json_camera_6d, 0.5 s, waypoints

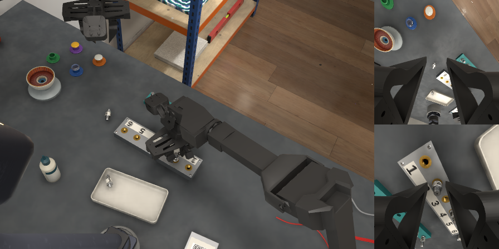R -28 78 950, -7 54 84, -82 45 -36, 29. L -214 -214 946, -7 53 84, 99 -7 12, 33. Camera 882, 8 -54 -84
{"right": {"position": [-0.028, 0.078, 0.950], "rotation": [0.573, 0.712, -0.406, -0.816, 0.452, -0.359], "gripper": 0.029}, "left": {"position": [-0.214, -0.214, 0.946], "rotation": [-0.128, -0.843, 0.522, 0.990, -0.074, 0.124], "gripper": 0.033}}

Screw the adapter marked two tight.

{"right": {"position": [-0.029, 0.079, 0.950], "rotation": [0.981, 0.193, -0.034, -0.180, 0.821, -0.542], "gripper": 0.029}, "left": {"position": [-0.214, -0.214, 0.946], "rotation": [-0.128, -0.843, 0.523, 0.989, -0.073, 0.125], "gripper": 0.033}}
